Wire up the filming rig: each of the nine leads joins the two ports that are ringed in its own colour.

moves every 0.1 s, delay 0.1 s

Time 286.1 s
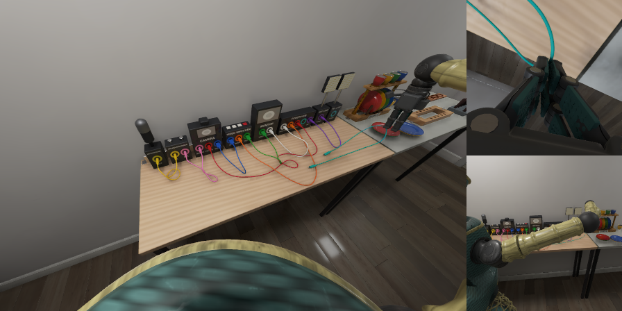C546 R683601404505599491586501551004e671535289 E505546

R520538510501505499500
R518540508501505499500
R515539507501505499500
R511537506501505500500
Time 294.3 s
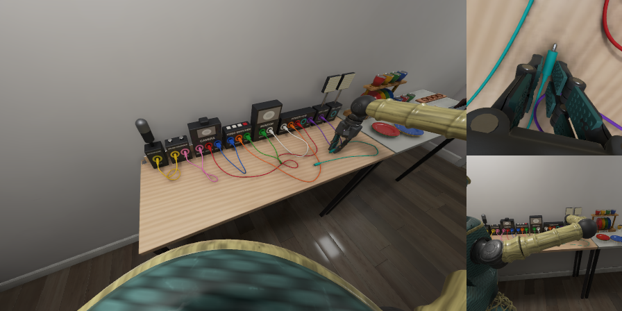C545 R636636406496600497446500584017e671547296 E505546

R500503499500500500500
R500503499500500500483
hold
hold
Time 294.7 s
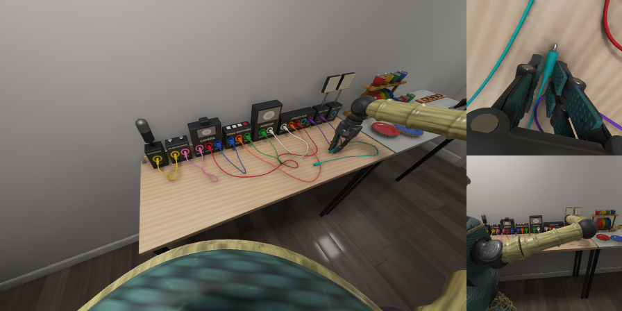C545 R636636406496600498446499584013e671547295 E505546

hold
R500502499
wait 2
R500501499
R500499499
R500495499
R500488499
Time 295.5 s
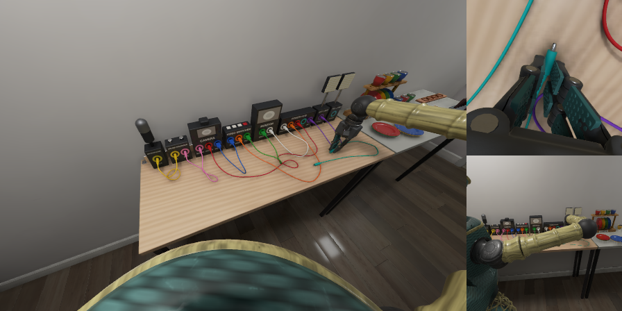C546 R635635405496600498446500584010e671547295 E505546

R500478500500501500500
R500469501501503500500
R501461502501507500500e501491493
R504456504501511501500
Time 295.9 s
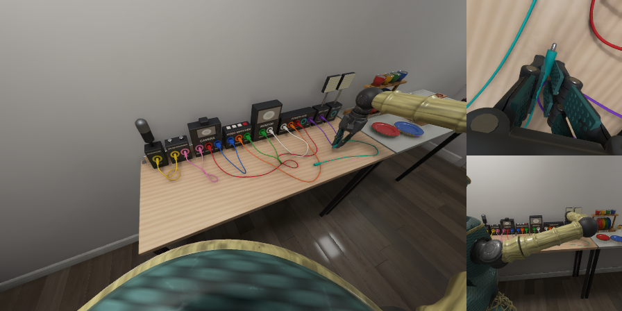C546 R636625406496600499449499586010e671544294 E505546

R508456511502516501500
R512458518503520501500
R516464526503525500500e493489507
R521472533504529500500
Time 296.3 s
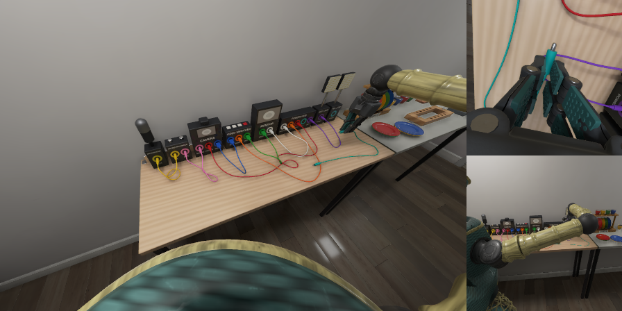C546 R640606412494600504474495596009e671539292 E505546

R525483541505532500500
R528490546505534499500
R528497548505534498500e479496533
R527502549505535497500e476500536
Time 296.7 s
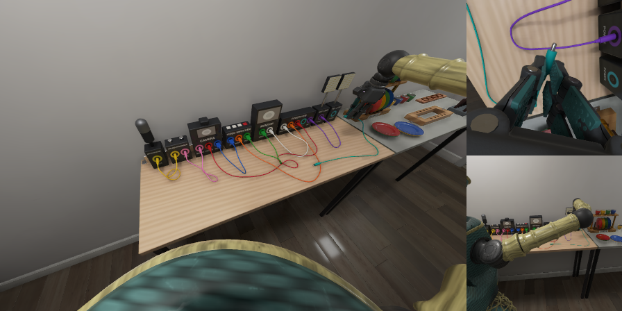C546 R652599430498599511522489597009e664535302 E505546

R525509546505535496500e474503537
R521515540505534495500e474504535
R515522533505532495500e477507531
R510527525504529495500e479510528
